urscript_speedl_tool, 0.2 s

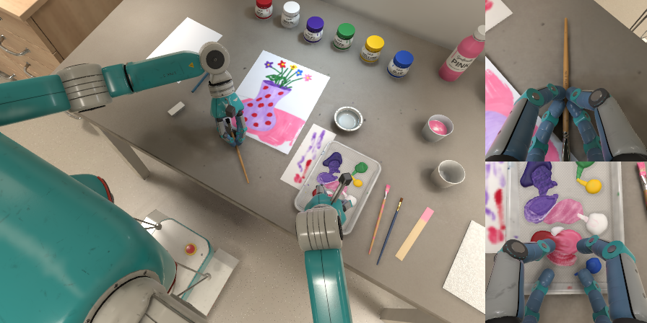R 177 753 210, 29 85 43, 28 36 -89, 42, tips 0 -25 123, 25 0 123, 0 30 125, -30 0 124. L -42 765 391, 20 76 -62, -53 -45 -72, 6, tips 0 9 123, 10 0 124, 0 -11 123, -10 0 123. Camera 781, -3 92 40, 100 3 0

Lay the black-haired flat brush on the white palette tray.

speedl(in_tool([0.000, 0.000, 0.000, 0.00, 0.00, 0.00]), a=5) # right
rq_move(178) # right
set_thumb([0.000, 0.000, 0.000]) # right
set_index([0.000, 0.000, 0.000]) # right
set_middle([0.000, -0.015, -0.001]) # right
set_ring([0.016, 0.000, -0.001]) # right
speedl(in_tool([0.015, 0.012, -0.020, 0.02, 0.02, -0.04]), a=5) # left
rq_move(255) # left
set_thumb([0.000, -0.015, 0.000]) # left
set_index([-0.014, 0.000, 0.001]) # left
set_middle([0.000, 0.013, 0.002]) # left
set_ring([0.013, 0.000, 0.002]) # left
